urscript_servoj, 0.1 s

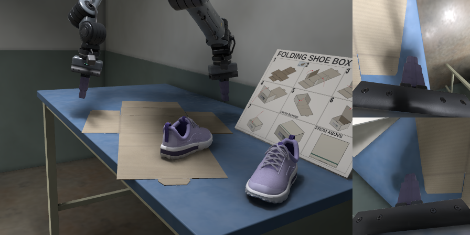R joints 8 8 -67 78 -6 -69 -22, 285 39 82, 17 1 -99, -98 -8 -17, 0. L joints -41 10 -77 78 46 -50 132, -215 -3 83, -17 -1 -98, -98 -9 17, 0. Torso joints 708. Base. Camera 30 -1165 328, 7 96 -26, 100 -5 5
servoj([0.1446, 0.1461, -1.1670, 1.3676, -0.1104, -1.2109, -0.3802]) # right
rq_move(255) # right
servoj([-0.7099, 0.1829, -1.3406, 1.3588, 0.7947, -0.8738, 2.3054]) # left
rq_move(255) # left
set_torso([0.708])
set_base([0.000, 0.000, 0.0000])

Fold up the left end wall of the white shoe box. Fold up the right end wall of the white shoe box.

servoj([0.1655, 0.0953, -1.1999, 1.1876, -0.0728, -1.0834, -0.3672]) # right
servoj([-0.6889, 0.1210, -1.2542, 1.1927, 0.6491, -0.7794, 2.4035]) # left
